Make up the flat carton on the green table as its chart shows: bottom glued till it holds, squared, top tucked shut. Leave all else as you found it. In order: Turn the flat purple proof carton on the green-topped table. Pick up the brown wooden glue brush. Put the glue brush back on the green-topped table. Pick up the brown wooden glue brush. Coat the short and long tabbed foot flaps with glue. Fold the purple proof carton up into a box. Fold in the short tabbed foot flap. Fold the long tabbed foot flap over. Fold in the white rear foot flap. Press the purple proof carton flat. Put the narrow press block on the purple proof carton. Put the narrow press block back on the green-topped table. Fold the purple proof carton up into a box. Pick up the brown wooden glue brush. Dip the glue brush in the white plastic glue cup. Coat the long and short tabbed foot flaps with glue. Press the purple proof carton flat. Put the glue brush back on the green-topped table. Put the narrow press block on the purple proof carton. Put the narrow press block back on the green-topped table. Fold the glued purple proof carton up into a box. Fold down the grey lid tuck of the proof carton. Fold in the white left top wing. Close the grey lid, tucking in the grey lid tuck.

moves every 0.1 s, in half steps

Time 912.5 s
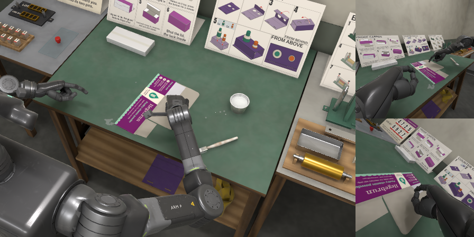C554 R504789462494598519502481598000t532578595i529610621m505540564r490538559l478537554e524748352 L414774461561574474435529430000t533422594i529390621m505460564r490462558l478463555e306721420

L503498496
hold
hold
R501510497 L495508476498500490500
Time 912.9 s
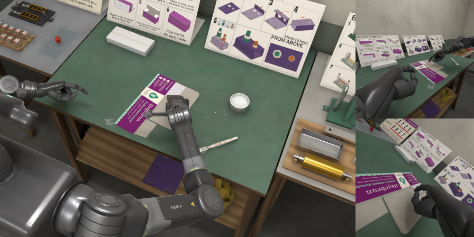C554 R504789462494598519502481598000t532578595i529610621m505540564r490538559l478537554e524748352 L415774461562574474435529430000t533422594i529390621m505460564r490462558l478463555e306721420

R501520497 L489518454493498481500
R499530498 L486528438491496476500
R499524498 L485526436492496473500
R499520498 L483528433493494470500
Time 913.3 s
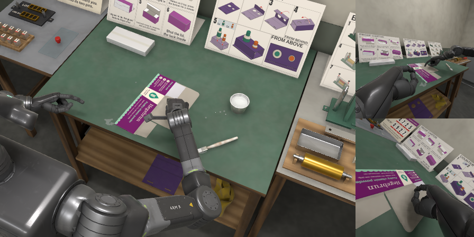C554 R504794462494598519502481598000t532578595i529610621m505540564r490538559l478537554e523749352 L412778450573562471441535427000t533422594i529390621m505460564r490462558l478463555e302731410

R501518497 L483532426491494467500
R501514493 L481536418487494464500
R502512490 L480538412486494462500e526594350
R503510488 L481538409486492462500e542590338
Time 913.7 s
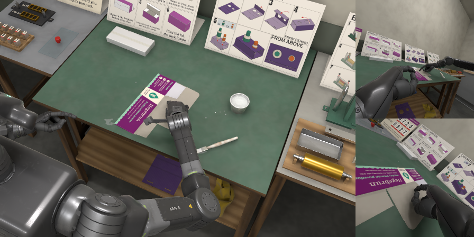C554 R504797461494598519502481598000t532578595i529612621m505540564r490538559l478537554e522750351 L409784435587541471454542422000t533422594i529390621m505460564r490462558l478463555e303747386

R499510483 L482538407488492461500e559580337
R488508470 L482538407487494460500e571566351
R476506458 L489540408488494461500e584554365
R468506451i500495502 L500548407487496464500e602548378
